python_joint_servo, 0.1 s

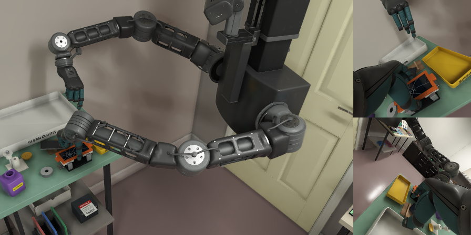R joints -66 142 57 58 153 -81 -102, 627 -269 129, 16 5 -99, -31 95 0, 41, tips 15 8 124, 16 85 126, 6 44 74, -10 40 66. L joints 79 -2 -61 42 81 -69 -35, 669 -85 47, 0 1 -100, -31 95 1, 55, tips 15 -10 124, 24 -80 126, 6 -81 126, -10 -40 65. Torso joints 514. Base. Camera 748 814 907, -37 -69 -62, -91 40 9
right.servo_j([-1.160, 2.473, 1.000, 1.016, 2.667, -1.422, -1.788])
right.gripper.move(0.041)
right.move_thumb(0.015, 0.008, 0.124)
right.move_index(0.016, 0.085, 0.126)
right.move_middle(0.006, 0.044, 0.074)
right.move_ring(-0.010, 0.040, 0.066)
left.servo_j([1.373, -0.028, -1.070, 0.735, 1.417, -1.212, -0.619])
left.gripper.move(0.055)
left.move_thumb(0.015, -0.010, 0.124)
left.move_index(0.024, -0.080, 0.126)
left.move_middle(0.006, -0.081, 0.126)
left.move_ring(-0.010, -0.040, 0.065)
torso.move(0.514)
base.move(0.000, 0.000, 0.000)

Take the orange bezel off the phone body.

right.servo_j([-1.161, 2.475, 1.001, 1.012, 2.667, -1.423, -1.789])
right.move_index(0.016, 0.086, 0.126)
right.move_ring(-0.010, 0.040, 0.067)
left.servo_j([1.387, -0.029, -1.063, 0.734, 1.419, -1.224, -0.616])
left.gripper.move(0.039)
left.move_thumb(0.018, -0.046, 0.116)
left.move_index(0.022, -0.063, 0.123)
left.move_middle(0.006, -0.064, 0.121)
left.move_ring(-0.010, -0.040, 0.062)
